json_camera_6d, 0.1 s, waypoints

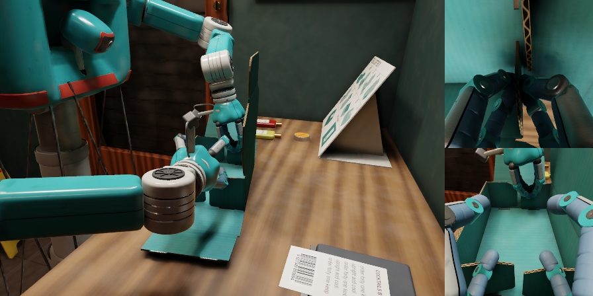R -31 17 600, 18 -23 96, 69 72 5, 70, tips 0 -43 123, 42 0 123, 0 40 123, -39 0 123. L 37 -2 816, 23 93 29, -53 -13 84, 0, tips 0 6 122, 8 0 123, 0 -7 122, -8 0 122. Base. Camera 340, 1 -94 -35
{"right": {"position": [-0.031, 0.017, 0.600], "rotation": [0.704, -0.649, -0.289, 0.688, 0.724, 0.049], "gripper": 0.070, "thumb": [0.000, -0.043, 0.123], "index": [0.042, 0.000, 0.123], "middle": [0.000, 0.040, 0.123], "ring": [-0.039, 0.000, 0.123]}, "left": {"position": [0.037, -0.002, 0.816], "rotation": [-0.817, 0.346, -0.461, -0.529, -0.133, 0.838], "gripper": 0.000, "thumb": [0.000, 0.006, 0.122], "index": [0.008, 0.000, 0.123], "middle": [0.000, -0.007, 0.122], "ring": [-0.008, 0.000, 0.122]}, "base": [0.000, 0.000, 0.000]}

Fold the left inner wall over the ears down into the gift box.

{"right": {"position": [-0.029, 0.024, 0.604], "rotation": [0.718, -0.635, -0.285, 0.674, 0.737, 0.055], "gripper": 0.073, "thumb": [0.000, -0.043, 0.123], "index": [0.044, 0.000, 0.123], "middle": [0.000, 0.043, 0.124], "ring": [-0.051, 0.000, 0.123]}, "left": {"position": [0.036, 0.004, 0.818], "rotation": [-0.823, 0.328, -0.463, -0.529, -0.149, 0.835], "gripper": 0.000, "thumb": [0.000, -0.013, 0.107], "index": [-0.021, 0.000, 0.099], "middle": [0.000, 0.021, 0.099], "ring": [0.020, 0.000, 0.099]}, "base": [-0.001, 0.000, 0.000]}
